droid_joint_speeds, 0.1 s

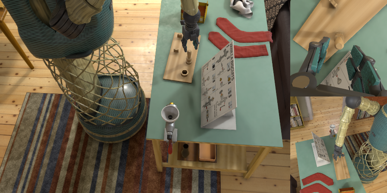R joints 128 -16 16 115 -17 -12 109, 598 -4 168, 0 -1 -100, 95 32 0, 49. Torso joints 751. Base. Camera 568 -1109 1489, -12 50 -86, 99 9 -9

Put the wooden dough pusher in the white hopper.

[-0.14, -0.04, -0.05, -0.07, -0.03, 0.06, -0.06, 0.57, -0.001, 0.000, 0.000, 0.00]
